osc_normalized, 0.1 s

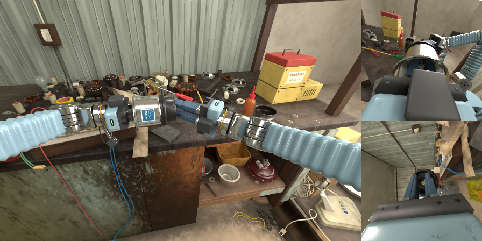R 448 -81 188, 61 79 6, 8 1 -100, 21. L 446 -14 191, 0 -100 0, -100 0 5, 20. Camera 58 -16 416, 81 -15 -57, -18 -98 0

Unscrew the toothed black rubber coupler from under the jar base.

[-0.001, 0.011, 0.000, 0.000, 0.000, 0.000, 0.56, 0.000, 0.000, 0.000, 0.000, 0.000, 0.000, 1.00]
